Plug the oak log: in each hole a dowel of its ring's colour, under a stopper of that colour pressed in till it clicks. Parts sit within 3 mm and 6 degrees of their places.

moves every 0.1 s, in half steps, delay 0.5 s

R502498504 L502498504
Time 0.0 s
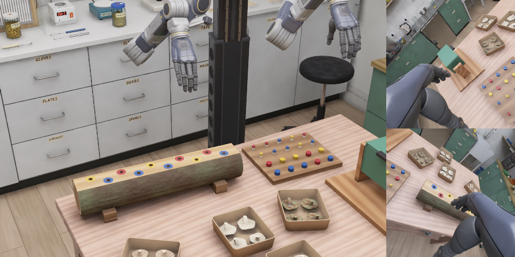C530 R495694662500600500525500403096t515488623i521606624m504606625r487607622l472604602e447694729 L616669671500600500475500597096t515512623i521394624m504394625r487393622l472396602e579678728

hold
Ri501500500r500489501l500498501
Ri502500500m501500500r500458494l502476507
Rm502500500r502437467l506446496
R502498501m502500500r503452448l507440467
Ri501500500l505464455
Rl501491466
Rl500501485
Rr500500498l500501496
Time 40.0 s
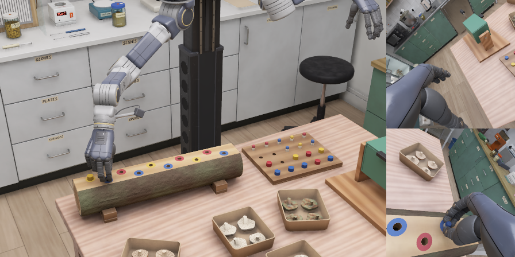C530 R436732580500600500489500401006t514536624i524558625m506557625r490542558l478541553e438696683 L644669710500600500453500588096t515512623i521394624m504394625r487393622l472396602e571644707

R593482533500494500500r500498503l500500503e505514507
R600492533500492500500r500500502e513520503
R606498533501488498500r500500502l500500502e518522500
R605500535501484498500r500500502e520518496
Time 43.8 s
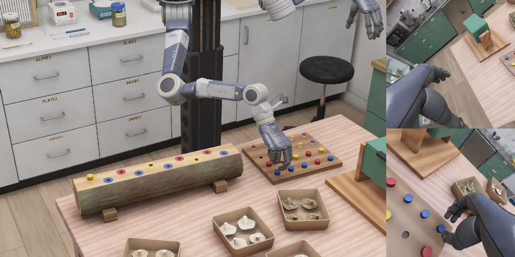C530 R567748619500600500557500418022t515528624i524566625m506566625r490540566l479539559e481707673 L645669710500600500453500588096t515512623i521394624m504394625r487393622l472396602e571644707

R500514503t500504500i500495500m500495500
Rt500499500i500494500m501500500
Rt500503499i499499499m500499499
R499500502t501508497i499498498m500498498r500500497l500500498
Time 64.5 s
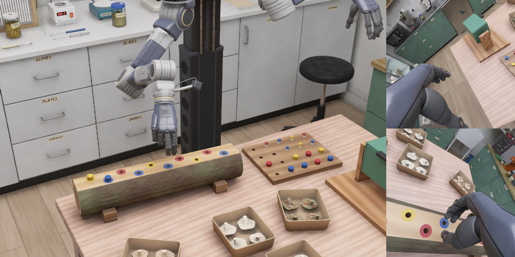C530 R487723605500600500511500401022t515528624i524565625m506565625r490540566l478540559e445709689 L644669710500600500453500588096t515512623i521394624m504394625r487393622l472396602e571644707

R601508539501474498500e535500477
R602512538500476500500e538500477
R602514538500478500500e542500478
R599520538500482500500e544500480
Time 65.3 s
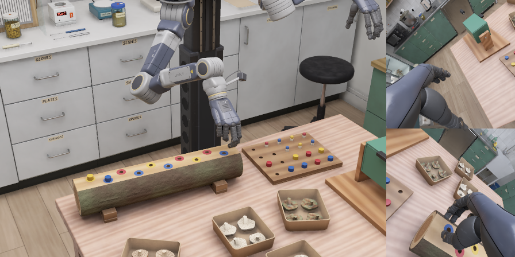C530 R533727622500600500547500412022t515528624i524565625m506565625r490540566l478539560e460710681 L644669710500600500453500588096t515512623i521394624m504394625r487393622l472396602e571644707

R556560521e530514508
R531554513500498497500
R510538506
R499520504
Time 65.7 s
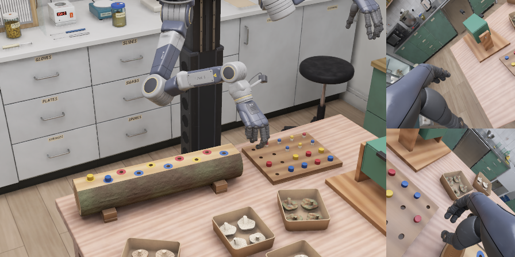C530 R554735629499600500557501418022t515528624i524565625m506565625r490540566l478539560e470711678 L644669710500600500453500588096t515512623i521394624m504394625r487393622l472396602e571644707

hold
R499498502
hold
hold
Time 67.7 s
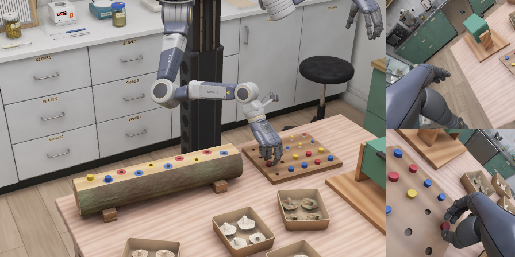C530 R562754632500600500558500419014t515532625i524561625m506562625r490540566l478539560e474717683 L645669710500600500453500588096t515512623i521394624m504394625r487393622l472396602e571644707

R499498502t501511498
R500486500t501508498r500500497l501500497
R500470500t501507498r500500497l500500498
R499446502t500506498l500500498e500480476
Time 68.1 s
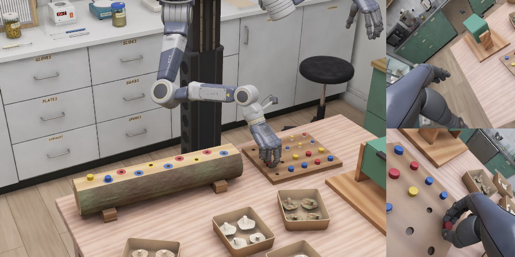C530 R562755632500600500558500419013t515531624i524557626m506561625r490540566l478539560e474717684 L645669710500600500453500588096t515512623i521394624m504394625r487393622l472396602e571644707

R493424502t500506499r500501498l500501498e498472469
R472414492500502500500e489472472
R451414484500504500500i499498500e479474479
R432428478500508500500e468480488
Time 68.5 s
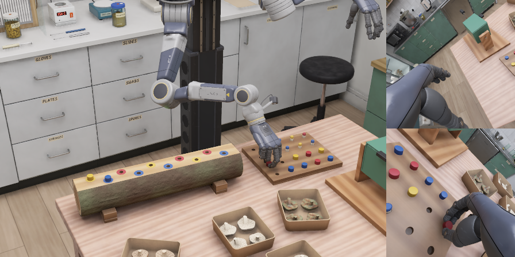C530 R562753632500600500558500419011t515533624i524559625m506561626r490540563l479539556e474716683 L645669710500600500453500588096t515512623i521394624m504394625r487393622l472396602e571644707

R417444474502512501500t500508498i499497499r500501499e460484497
R408456469502514501500t500507498e456490505
R405464469500516500500e457494510
R404472468499518502500i500498499e458496512
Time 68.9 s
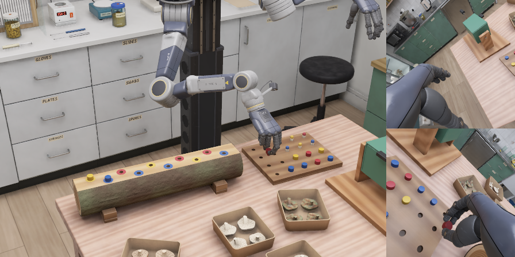C530 R558737630500600500557500418012t515533625i524558625m506560625r490541560l479540554e471711677 L645669710500600500453500588096t515512623i521394624m504394625r487393622l472396602e571644707

R404476468500520500500e461494514
R402480466500522500500e463496516
R402484466499524502500e466496515
R401488468502524501500e469496515
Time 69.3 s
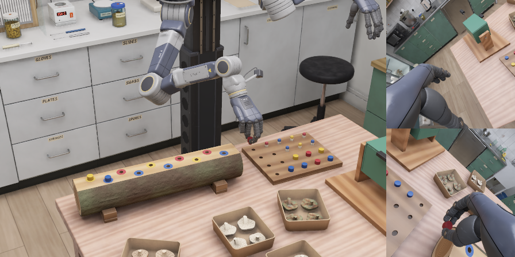C530 R539725624500600500549500413011t515533625i523559625m506560625r490541559l479541554e461709679 L644669710500600500453500588096t515512623i521394624m504394625r488393622l472396602e571644707

R401488468502524501500e471494515
R401492468500524500500e473494513
R402492466499524502500e474492512
R402494466499522502500e477490509
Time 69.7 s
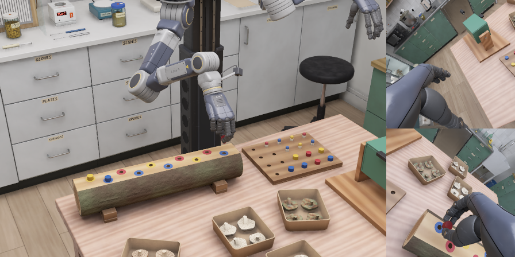C530 R517720616500600500535500406011t515533625i524559625m506560626r490542559l479541554e453708683 L644669710500600500453500588096t515512623i521394624m504394625r487393622l472396602e571644707

R402494466499522502500e477490509
R401496468500520500500e478488507
R401498468500518500500e480486504
R401498468499514502500e480484502
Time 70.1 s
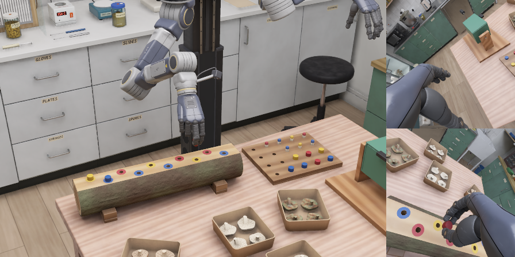C530 R495719608500600500517500401011t515533625i524559625m506560626r490542559l479541554e446707686 L644669710500600500453500588096t515512623i521394624m504394625r487393622l472396602e571644707

R404498468499512502500m500494498e482480500
R410496470499510502500t500508498l500500499e484478497
R421498475i499497499m499494497r499501499e487480494
R442498482498502499500r499501498e490484494
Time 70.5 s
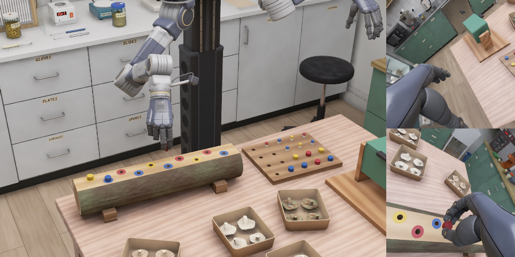C530 R472718600500600500501500400011t515533625i524559625m506560626r490542559l479541554e441704688 L644669710500600500453500588096t515512623i521394624m504394625r487393622l472396602e571644707

R462496489l500501499
R481498497
R496502502499500502500
hold
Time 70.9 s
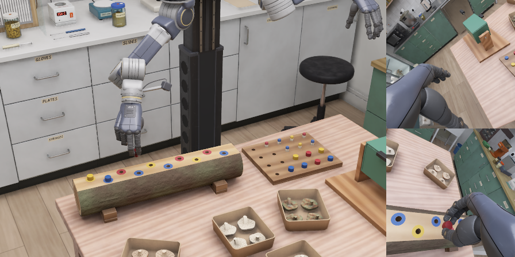C530 R451718593500600500493500400011t515533625i524559625m507560626r490542559l478541553e437700688 L644669710500600500453500588096t515512623i521394624m504394625r488393622l472396602e571644707

hold
R500498503
hold
hold
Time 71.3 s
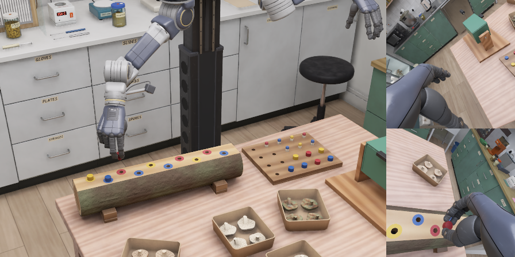C530 R444718590501600500492500400011t515533625i524559625m506560625r489542558l478541552e436698687 L644669710500600500453500588096t515512623i521394624m504394625r487393622l472396602e571644707

hold
hold
Rt499508498i500498500
R503498505
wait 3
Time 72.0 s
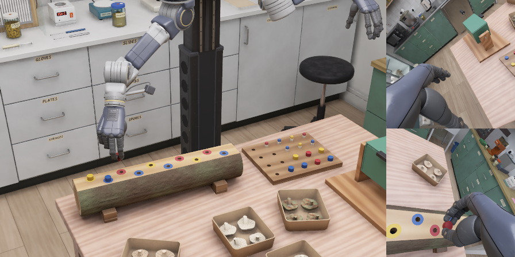C530 R444718590500600500492500400011t515533625i524559625m506560625r489542558l478541552e436698687 L644669710500600500453500588096t515512623i521394624m504394625r487393622l472396602e571644707

R503516503
R503536503
R502540504
R500532503
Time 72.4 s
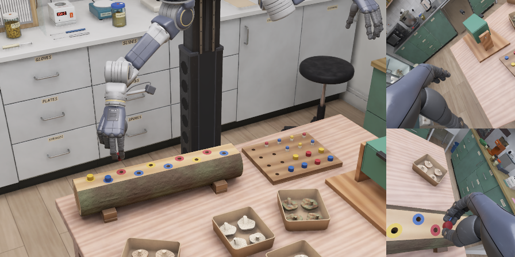C530 R444718590500600500492500400011t515533625i524559626m506560625r489542558l478541552e436699688 L644669710500600500453500588096t515512623i521394624m504394625r487393622l472396602e571644707

R500526503
R502522504
R502518504
R500514503
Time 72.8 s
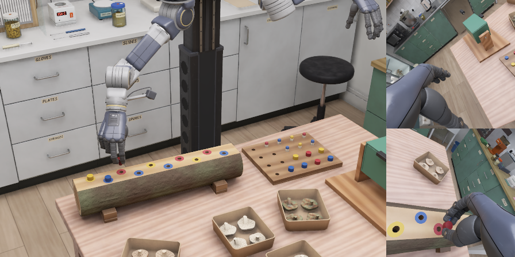C530 R444725590500600500492500400011t515533625i524559626m506560625r489542558l478541552e438702689 L644669710500600500453500588096t515512623i521394624m504394625r487393622l472396602e571644707

hold
hold
hold
Rt499504499i500499500m500497499
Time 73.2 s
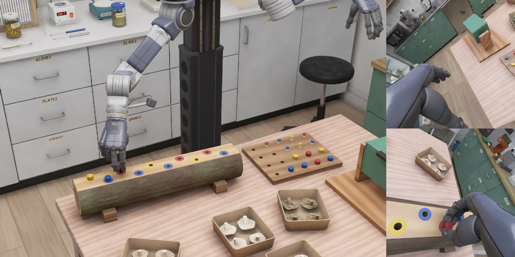C530 R444730591500600500492500400011t515533625i524559626m506560625r489542558l478541552e439704690 L644669710500600500453500588096t515512623i521394624m504394625r487393622l472396602e571644707

R503496503t500499500i500499500m500499500
R503494503t500498500i500501500m500501500
R500492503t500497500i500503500m500503500
R500486503t500497500i500505500m500504500
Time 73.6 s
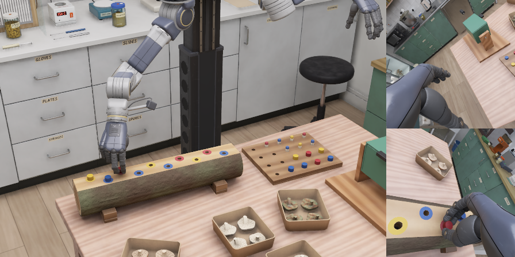C530 R444731590500600500492500400011t515533625i524559626m506560625r489542558l478541552e439705691 L644669710500600500453500588096t515512623i521394624m504394625r487393622l472396602e571644707

R500482500t500496500i500506500m500505500r500500502l500500502
R499482492m500502500r500500503l501498503
R499484483t500499500r500498506l500499502
R498492480l501498503
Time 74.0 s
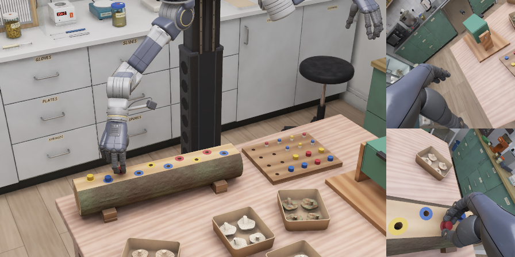C530 R444731590500600500492500400015t515531625i524560626m506562625r489542558l478541552e439704690 L644669710500600500453500588096t515512623i521394624m504394625r487393622l472396602e571644707

R499500483r500500502l501498503
R499508492r500500502l501499503
R500514500
R500518503l500500501
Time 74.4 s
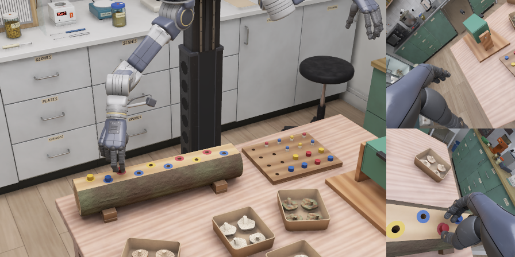C530 R444728588500600500492500400023t515527625i524566626m506566625r490542561l478540555e439702688 L644669710500600500453500588096t515512623i521394624m504394625r487393622l472396602e571644707

R500528503t500501499r500500501l500500501e500504503
R499534502
R499540502
R499540502t501501500
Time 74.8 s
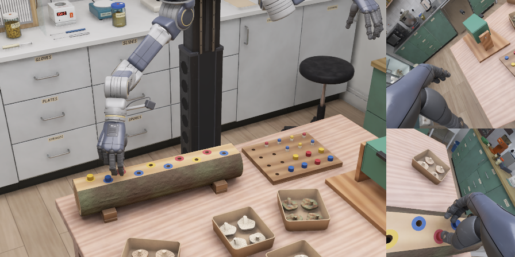C530 R444728585500600500492500400024t515527625i524566626m506565625r490541565l479539558e440701686 L644669710500600500453500588096t515512623i521394624m504394625r488393622l472396602e571644707

R499540502
Rt501501501
hold
R499536502t502502502
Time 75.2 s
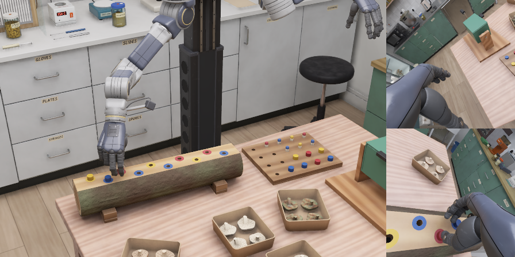C530 R444729585500600499492499400023t514527624i524566626m506565625r490541566l478539559e439700686 L645669711500600500453500588096t515512623i521394624m504394625r487393622l472396602e571644707

R499520502
R500500503t502502501i500496500m501496500
R518480510t501502500m501498500
R540462521497498500500t501507498i499494499m500496499r500500498l501501499
R565464540497496500500t500502500i500499500m500499500r500499500l501501501
R586478553499494502500l500500501e507522514
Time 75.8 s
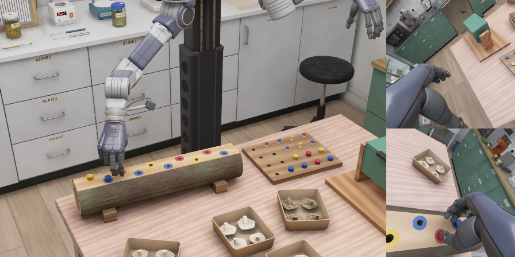C530 R444729586500600500492500400022t514528624i524566626m506565625r490541566l478539559e439700685 L645669711500600500453500588096t515512623i521394624m504394625r487393622l472396602e571644707

R595492555500490500500i500501500e511522512
R595498550500486500500e515522510
R593500548501484498500e519520506
R595500550503482500500e519518503
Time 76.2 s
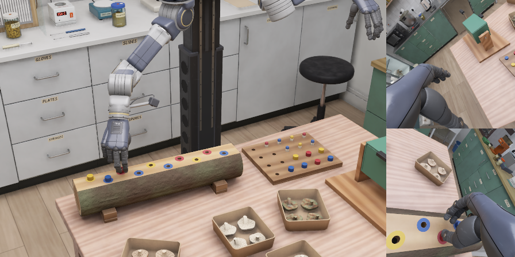C530 R450724588500600500493500400013t515533624i524561625m506562625r490541565l479539559e440702687 L644669709500600501453500588096t515512623i521394624m504394625r488393622l472396602e571644707

R596500551500480500500e518516500
R595500552500480500500
R593500551500478500500
R595500550501476498500
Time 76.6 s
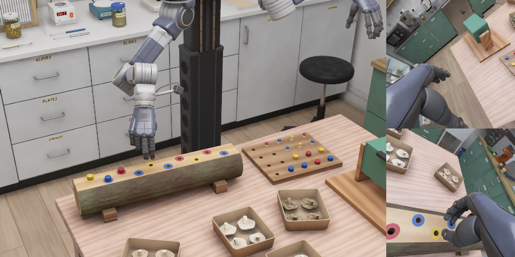C530 R471723599500600499502499400015t515531625i524562625m507562625r490540566l478539560e443707690 L644669710500600500453500588096t515512623i521394624m504394625r487393622l472396602e571644707

R593502551501476498500e522506490 L500500503
R593504551500476500500e522502487
R593504551500476500500e527502484
R593504551500476500500e531502482
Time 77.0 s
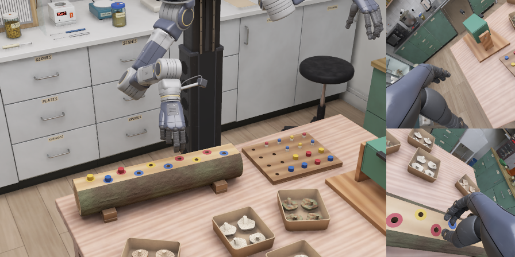C530 R492723610500600499517499401015t515531625i524562625m507562625r490540566l478539560e447711690 L644669710500600500453500588096t515512623i521394624m504394625r487393622l472396602e571644707

R593506551500476500500e533502480
R595506550501476498500e537500479
R595508550501476498500e539498479
R592510550500478500500e542498478
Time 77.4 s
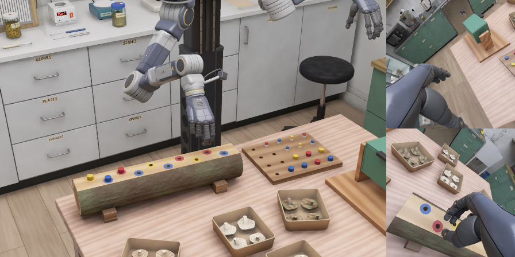C530 R513724621500600500535500406015t515531625i524562625m507562625r490540566l478539560e452712688 L644669710500600500453500588096t515512623i521394624m504394625r487393622l472396602e571644707

R592514550500480500500e545498478
R592516550500482500500e548496478
R592518550498484499500e551496481
R590522548498486499500e554498486
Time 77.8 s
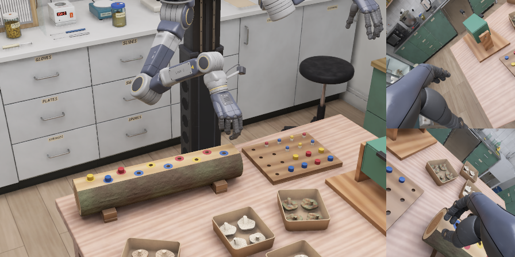C530 R534725631500600500552500414015t515531625i524562625m507562625r490540566l478539560e460713683 L644669710500600500453500588096t515512623i521394624m504394625r487393622l472396602e571644707

R589528547501488498500e556500490
R584538546501490498500e554500496
R570548539498494499500
R553554530498496499500
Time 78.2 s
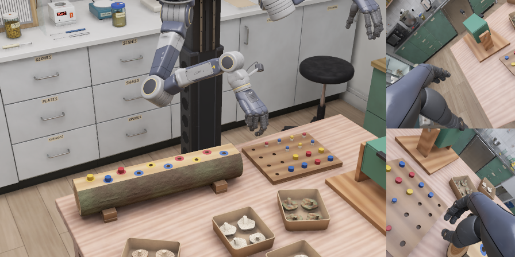C530 R555729642499600500564501423015t515531625i524562625m507562625r490540566l478539560e471712679 L644669710500600500453500588096t515512623i521394624m504394625r487393622l472396602e571644707

R528548519
R509536508
R500520503
hold
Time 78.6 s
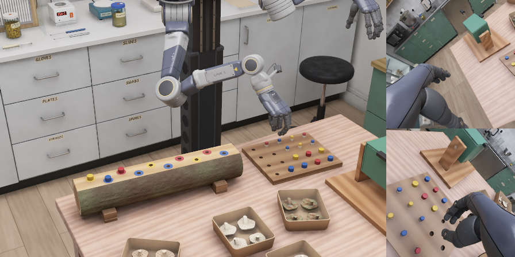C530 R574737652500600500570501429015t515531625i524562625m507562625r490540566l478539560e483712678 L645669710500600500453500588096t515512623i521394624m504394625r488393622l472396602e571644707

hold
hold
hold
hold
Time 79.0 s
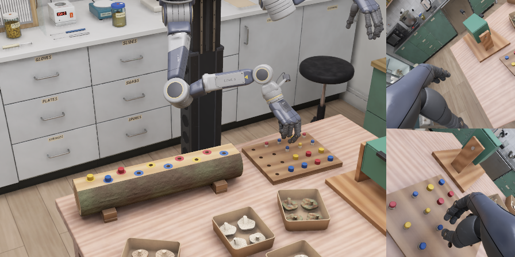C530 R580746655500600500571500430015t515531625i524562625m507562625r490540566l478539560e485715680 L645669710500600500453500588096t515512623i521394624m504394625r487393622l472396602e571644707

hold
R497500500
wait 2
R499498502
hold
R499508502
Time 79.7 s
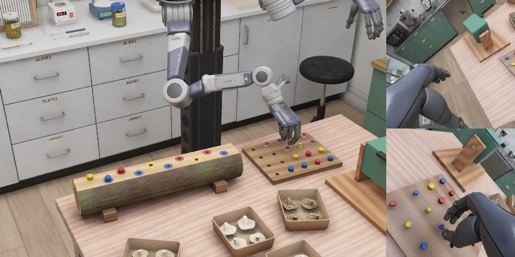C530 R580747655500600500571500430015t515531625i524562625m507562625r490540566l478539560e484715681 L645669710500600500453500588096t515512623i521394624m504394625r487393622l472396602e571644707

R499526504
R499534504t500506500i500495500m500495500
R499530502
R499520502t500506500i500494500m500495500
Rt500506500i500494500m500494500
